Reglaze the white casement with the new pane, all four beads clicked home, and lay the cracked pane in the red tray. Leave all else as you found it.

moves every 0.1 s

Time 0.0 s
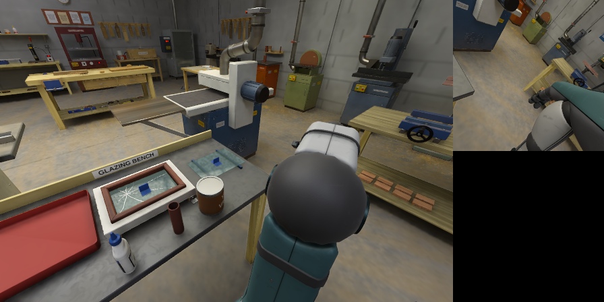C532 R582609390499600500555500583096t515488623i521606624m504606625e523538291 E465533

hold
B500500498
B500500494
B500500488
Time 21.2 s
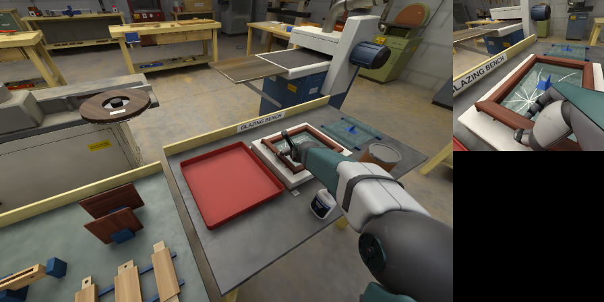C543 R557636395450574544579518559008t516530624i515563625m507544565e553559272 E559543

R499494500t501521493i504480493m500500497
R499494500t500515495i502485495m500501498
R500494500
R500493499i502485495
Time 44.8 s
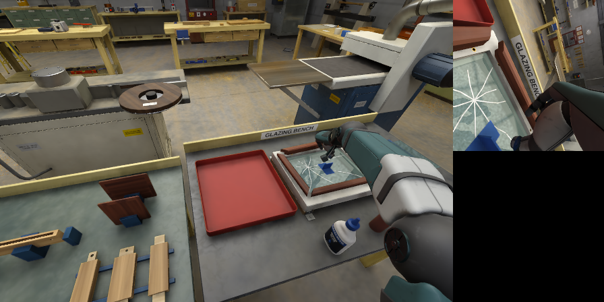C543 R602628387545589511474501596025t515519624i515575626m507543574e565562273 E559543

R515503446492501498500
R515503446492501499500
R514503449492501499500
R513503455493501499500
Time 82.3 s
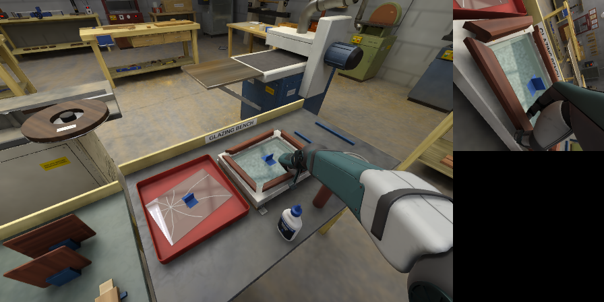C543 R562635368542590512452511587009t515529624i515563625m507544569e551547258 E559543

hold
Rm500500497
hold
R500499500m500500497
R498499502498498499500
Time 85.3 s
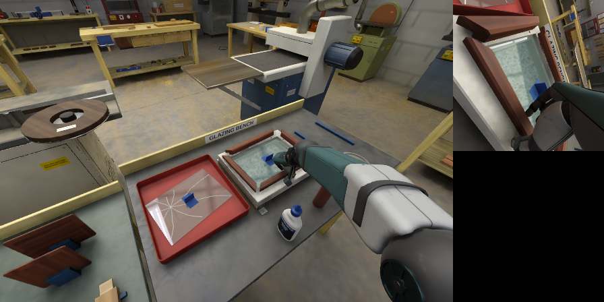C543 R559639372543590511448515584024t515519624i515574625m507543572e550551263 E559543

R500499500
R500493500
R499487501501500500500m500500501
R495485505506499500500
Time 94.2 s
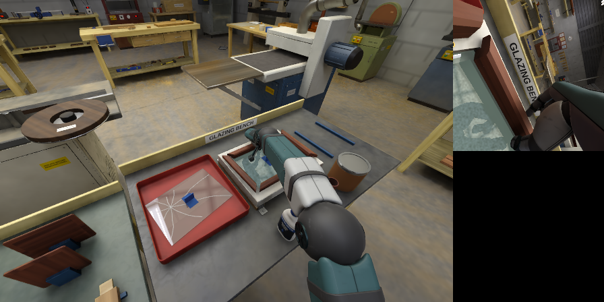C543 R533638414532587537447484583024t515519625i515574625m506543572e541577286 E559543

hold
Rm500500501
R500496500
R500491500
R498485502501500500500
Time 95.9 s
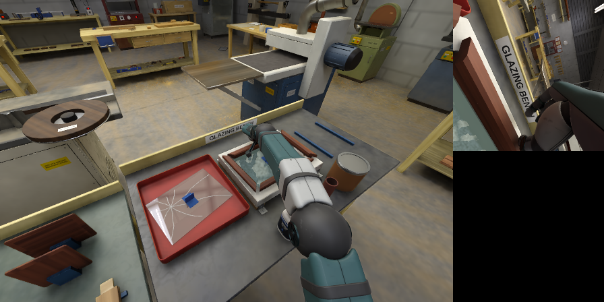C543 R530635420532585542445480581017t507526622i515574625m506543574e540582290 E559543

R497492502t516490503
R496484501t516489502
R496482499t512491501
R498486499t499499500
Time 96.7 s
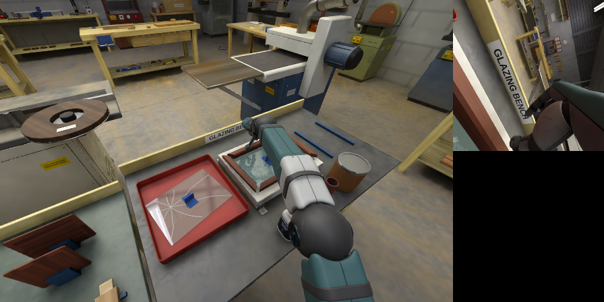C543 R529628420531585542445480581025t516519624i515574625m506543574e540581288 E559543

R503500500500502502500
R507500500500505505500
R513499499499508509500
R517499499499511512500
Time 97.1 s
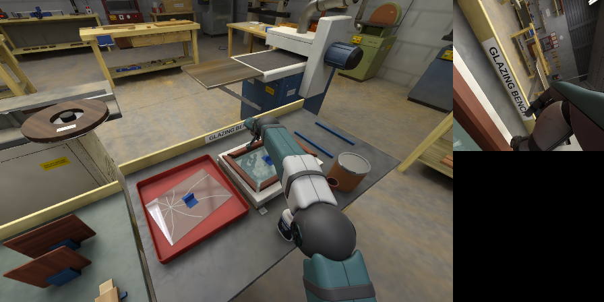C543 R532628420528588539452477585025t516519624i515574625m506543574e541580288 E559543

R519499499499513514500
R519499499499513514500
R520499499499513514500
R520500499500513514500
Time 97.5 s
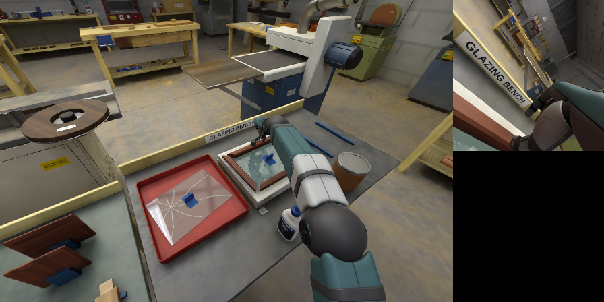C543 R539628419516593534475471592025t516519624i515574625m506543574e545579288 E559543

R520500499500513514500
R520500498500513513500
R519500498500512513500
R520500498500513514500
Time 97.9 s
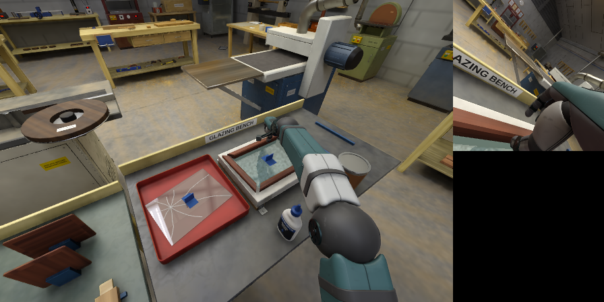C543 R547628419503595532498468595025t516519624i515574625m506543574e548577287 E559543

R520500498500513514500
R520500498501513514500
R520500498501512513500
R520500498501512513500
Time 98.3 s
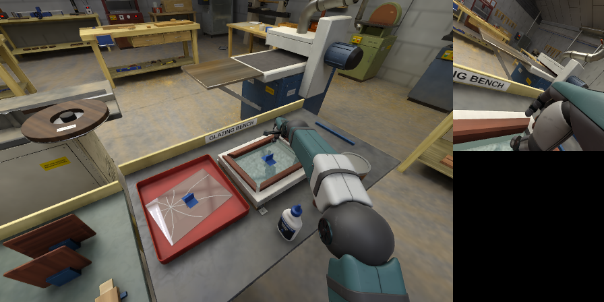C543 R554628418489594533523470593025t516519624i515574625m506543574e552576286 E559543

R520500498501513514500
R520501498501513514500
R520501498501512514500
R520500498501512514500
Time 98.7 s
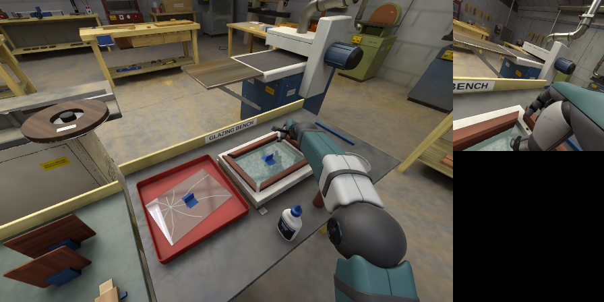C543 R561628418478590537543474587025t516519624i515574625m506543574e555575285 E559543

R520500497501513514500
R520501497502512514500
R520501497502512513500
R520501497502512513500
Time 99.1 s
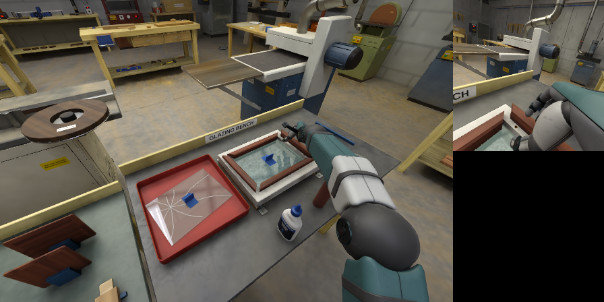C543 R570628417467583545564485575025t516519624i515574625m506543574e558574284 E559543

R519501497502513514500
R520501498502513514500
R520501497502512513500
R518501497503512513500
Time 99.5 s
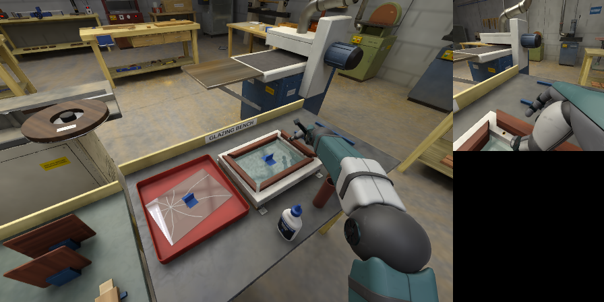C543 R576628416461575553578496563025t516519624i515574625m506543574e561573283 E559543

R514501498502509510500
R510500499501506507500
R506500499
R502500499501501501500
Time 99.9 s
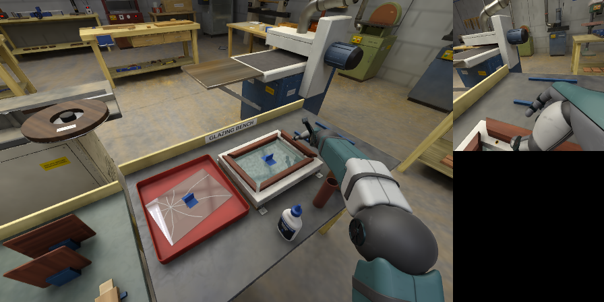C543 R582628416458568560585506553025t516519624i515574625m506543574e562573283 E559543

hold
R500500500500500500500
hold
hold
R500504499t499503500i500497500
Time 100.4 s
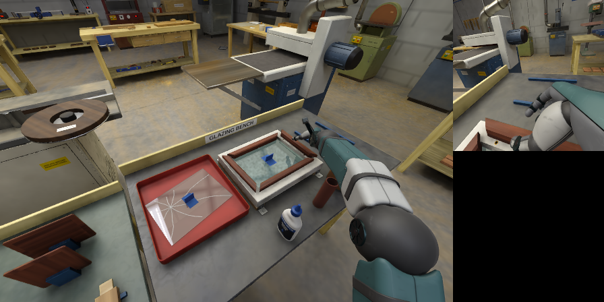C543 R582628416458568560585505553025t516519624i515574625m506543574e562573283 E559543

R500508499t500503500i501496500
R500513499t500503500i500498500
R500515499t500504500i500496500
R501514499t500499500i500501500
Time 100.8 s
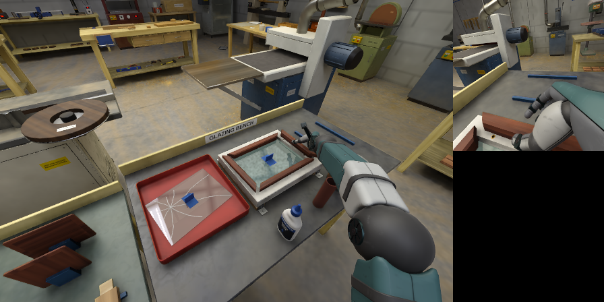C543 R582634415458568560585505553019t515523624i515570625m506543574e562574283 E559543

R501511499t500505499i500494499m500500499
R500506499t500499500i500501500m500500501
Rm500500501
Rt500498501
Rt500504500i500496500
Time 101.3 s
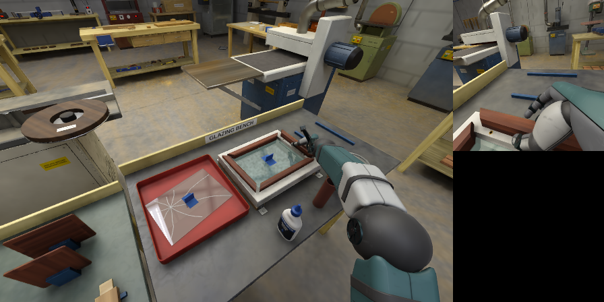C543 R582636415458568560585505553019t515522624i515571625m506543575e563575284 E559543

Rt500505500i500496500
Rt500505500i500496500
Rt500504500i500496500
Rt500504500i500496500
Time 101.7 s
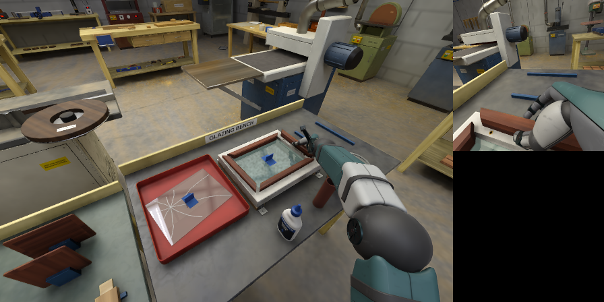C543 R582636415458568560585505553012t515528624i516566625m506543575e563575284 E559543

Rt500504500i500496500
Rt500503499i500497499m500500499
Rt500509497i501491497m500500497
Rt501514495i502486495
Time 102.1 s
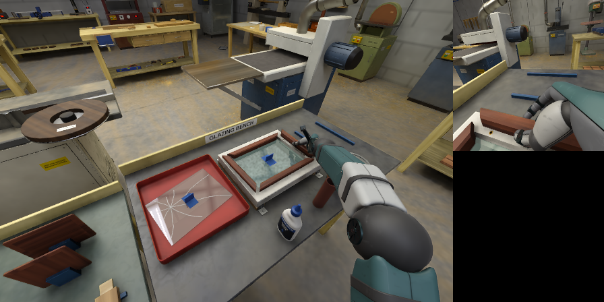C543 R582636415458568560585505553009t515529624i515564625m507543573e563575284 E559543

Rt501515496m500500497
Ri502486496m500500497
R500497500m500500497
R500495500m500500497
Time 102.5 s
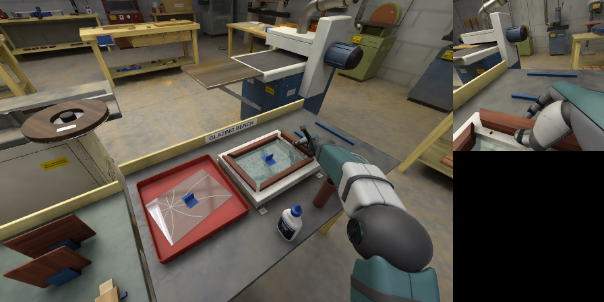C543 R582636415458568560585505553008t515530624i515564625m507543569e563575284 E559543

Rm500500497
hold
Rm500500497
hold
R500499499
R497499496t502514496m500501498
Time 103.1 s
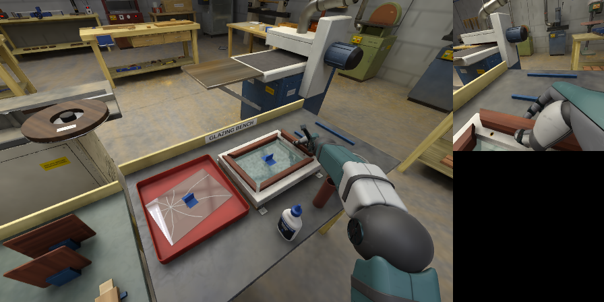C543 R582635415458568560585505553008t515530624i515564625m507544565e563574283 E559543

R494500493
R490501491500500501500
R488502492499500502500
R491503495
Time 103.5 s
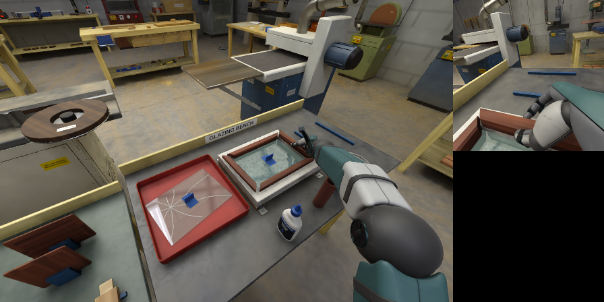C543 R578635412457567560584507553009t515530624i515564625m507545563e561571281 E559543

R496504497
R500503500
R502502501
R502503501
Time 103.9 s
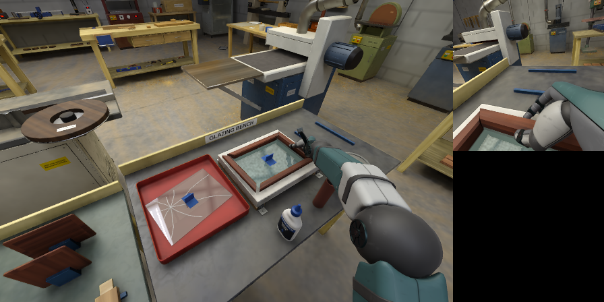C543 R577637412456567560584507553009t515530624i515563625m507545563e561571282 E559543

R500504500
R499504499
R499504499t503516495i502488496
hold
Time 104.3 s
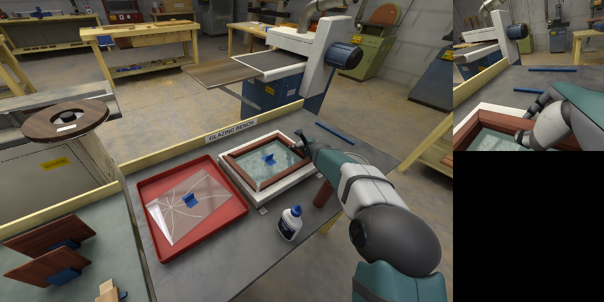C543 R577638411456567560584507553010t514528624i516562625m507544563e561571282 E559543

hold
Rt503513497i501492498
Rt501504499i500497499
Rt500499500i500501500
Rt500497500i500503500
Rt500496500i500505500
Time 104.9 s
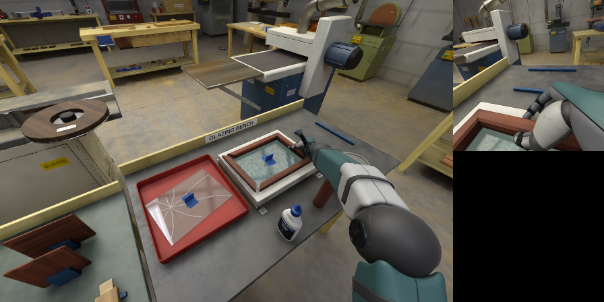C543 R577638411456567560584507553013t514526624i516564624m507544563e561571282 E559543

Rt501491500i499512501m500499505
Rt501493500i499513501m500500506
Rt501496500i499513501m500500506
R500501500t501500500i499511500m499500506
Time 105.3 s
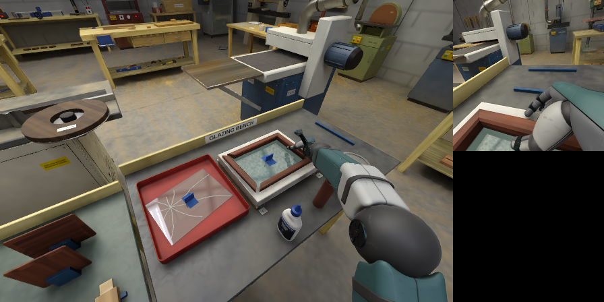C543 R577638411456567560584507553025t515519624i516574625m507544570e561571282 E559543

Ri498509500
Rm500500503
Ri498504501
R500501500i498503501m500500501
R501496500i498502501
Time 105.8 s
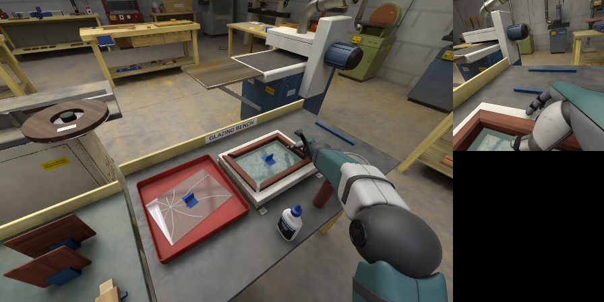C543 R577638411456567560584507553026t515519624i515578626m506544574e561571282 E559543

R501490501
R502484503499498496500i500499500
R504483505499495492500i501495499
R506489508499492488500
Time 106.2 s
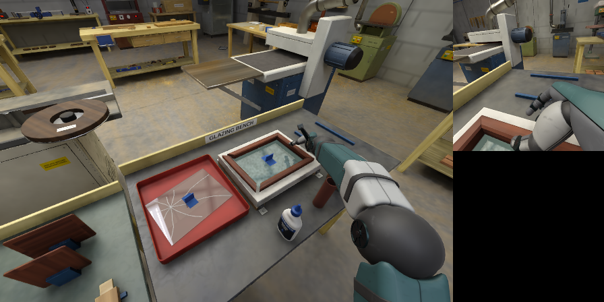C543 R578632413459571557582502557026t515519624i514577625m506544574e561571281 E559543

R507495509499491486500i501496500
R507499509498491486500
R506501508498492487500
R504506506499495492500
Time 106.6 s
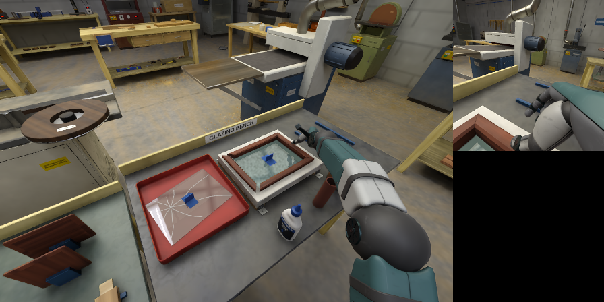C543 R581632416466580550573488568024t515519624i515574626m506544574e562575284 E559543

R502512502500498497500
R500515500
R500520500500500500500t498500500
R500523502
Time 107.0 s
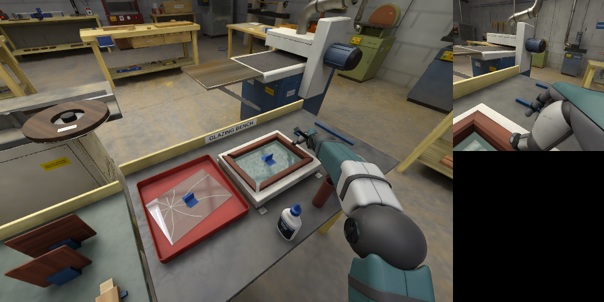C542 R581634417467580551572487568022t520522624i515574626m506544574e562576286 E559543

R501524503t495497501
R502520503t491495501
R503513502t488492502
R504501502t486490502
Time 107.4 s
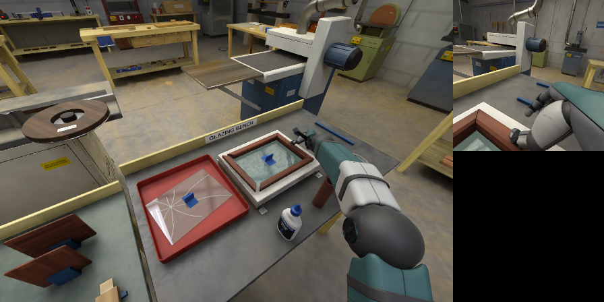C543 R581635417467580550572487568018t523525623i515574626m506544574e562577286 E559543

R504489501t484489501
R504483499t485489500
R503483498t490492499
R501490500t503501500
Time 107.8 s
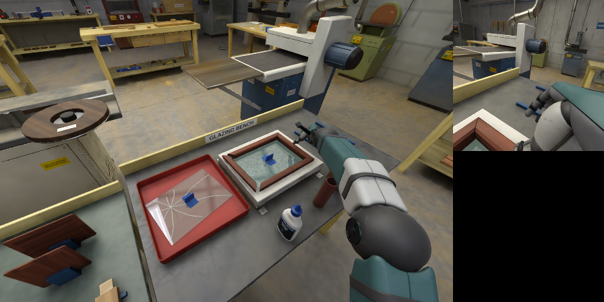C543 R581629416467580550572487568030t507514624i515574626m506544574e562575284 E559543

Rt508504500
R500499500
Rt504503500
R500498500
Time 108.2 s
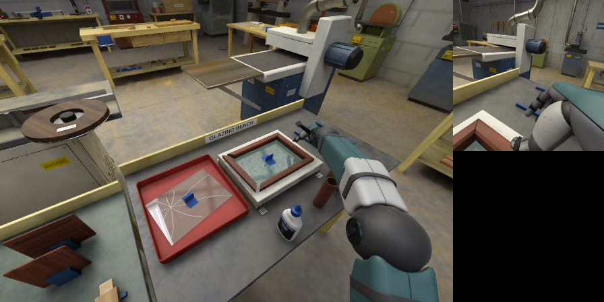C543 R581628416467580550572487568025t515519624i515574626m506544574e562575284 E559543

R500493500
R500487499
R500484499
R500485500
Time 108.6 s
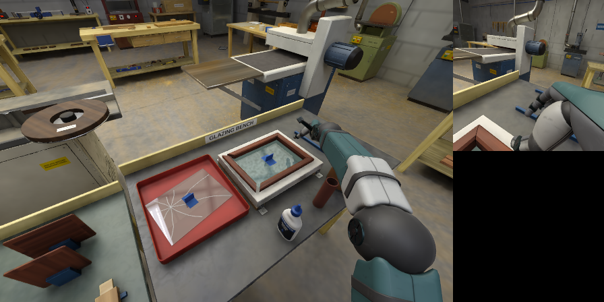C543 R581623416467580550572487568025t515519624i515574626m506544574e562574283 E559543

R500491500
R500497500
R500499500
hold
B499500501
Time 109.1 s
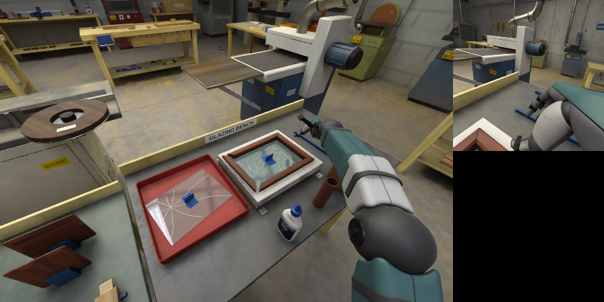C543 R581621416467580550572487568025t515519624i515574626m506544574e562573283 E559543

B491500506
B477500517
B462499529
R497498499 B451498538
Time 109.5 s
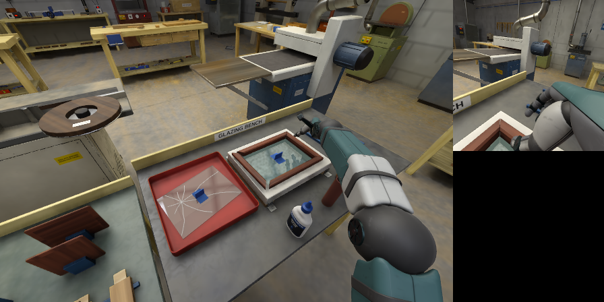C543 R581622416467580550572487568025t515519624i515574626m506544574e562573283 E559543

B444498542
B444498540
R500500499 B450498536
B460499529
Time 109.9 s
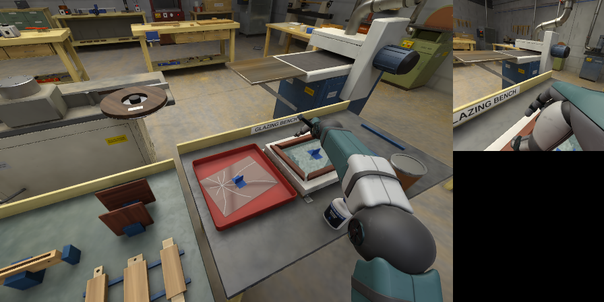C543 R581621417467580550572487568025t515519624i515574626m506544574e562573283 E559543

R501500500 B475499518
R504500500
hold
hold
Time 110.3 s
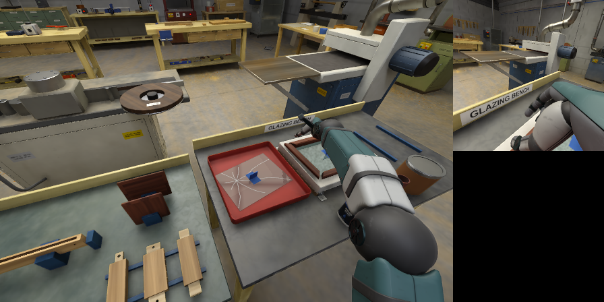C543 R582622416467580550572487568025t515519624i515574626m506544574e562573283 E559543

hold
hold
hold
R500501496500501501500
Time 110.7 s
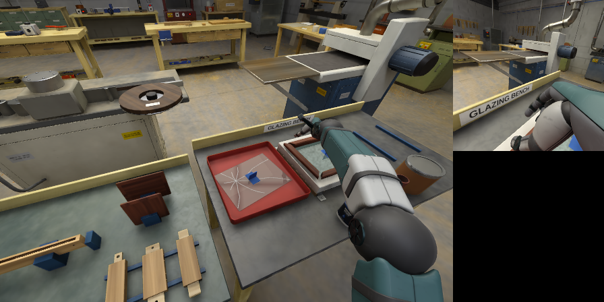C543 R581621416467580550572487568025t515519624i515574626m506544574e562573283 E559543

R499502490499502503500
R500505480498504506500
R499508472498506508500
R499509463497508510500
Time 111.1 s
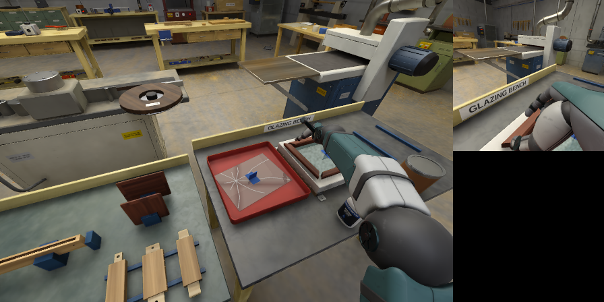C543 R581624409464578551577494564025t515519624i515574626m506544574e561566278 E559543

R499511458496509512500
R499511461496509511500
R499510467496508510500
R499506477497506507500
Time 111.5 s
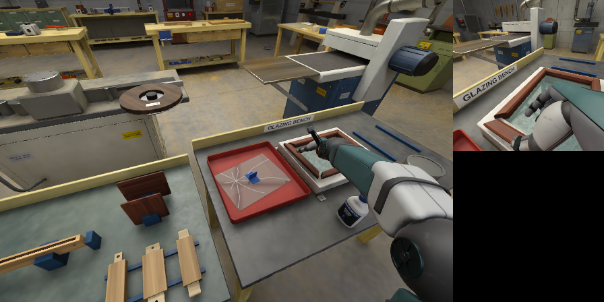C543 R580628393458574552584509553025t515519624i515574626m506544574e560556268 E559543

R499503486498503504500
R500502494
R500501498
R500500500500500500500
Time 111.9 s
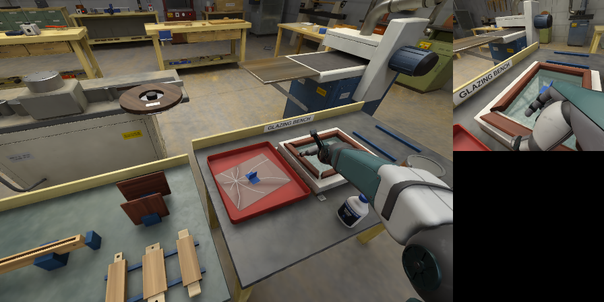C543 R580629389458574553585513551025t515519624i515574626m506544574e560554266 E559543

R500500500
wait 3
R500504500t500501500i500497499
R500509500t500506499i500492498m500500499
R500513499t500502500i500497500m500500501
